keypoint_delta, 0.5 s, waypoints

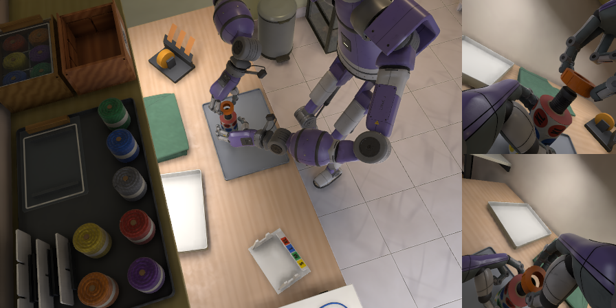R -93 1060 729, 0 100 1, -83 1 -56, 42, tips 15 17 124, 24 74 125, 7 75 125, -10 42 56. L -90 1166 724, -40 43 81, 90 0 44, 70, tips 15 -4 124, 24 -89 126, 6 -89 126, -10 -40 66. Base. Camera 1265, -6 89 46, 100 7 0

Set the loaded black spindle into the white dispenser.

R499506501490499489514499506t501513498i499493499m500493498r500500500 L500499500491500496509500504t500494501i500504500m500505500r500500500
